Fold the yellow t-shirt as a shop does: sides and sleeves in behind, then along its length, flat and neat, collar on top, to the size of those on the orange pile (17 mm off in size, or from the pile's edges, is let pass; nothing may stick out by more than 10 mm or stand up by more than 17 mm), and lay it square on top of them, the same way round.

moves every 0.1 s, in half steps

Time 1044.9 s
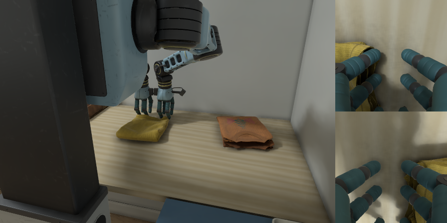C523 R497613508502600508475508404024t518480631i519520631m481520631r481480631e530527442 L471613514502600508525492597024t519520631i519480631m481480631r481521631e406539471

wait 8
R499488499 L499488499
R500478500 L499478501
R500470500 L497470503
R500470497499500501500 L499468501499500501500
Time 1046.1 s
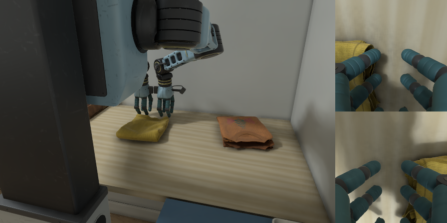C523 R497611508502600508475508404024t518480631i519520631m481520631r481480631e531526442 L471611515502600508525492597024t519520631i519480631m481480631r481521631e405538472

R500468497497500500500 L497468500
R501466496497500500500 L497468497496500501500
R499466487497500500500 L496466490
R495464477496500501500 L495464480
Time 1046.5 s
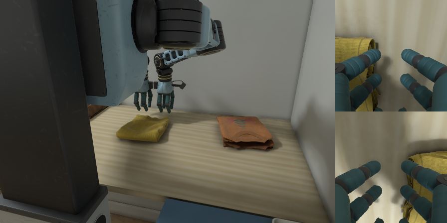C523 R497605508502600507475507403024t518480631i519520631m481520631r481480631e533523442 L471605515502600506525493597024t519520631i519480631m481480631r481521631e405536473

R490464465496500501500 L492462466497500500500
R489464452496500501500e528472495 L488462453496500501500
R486470443496500501500 L485470445
R486478440496500501500 L484476440496500501500
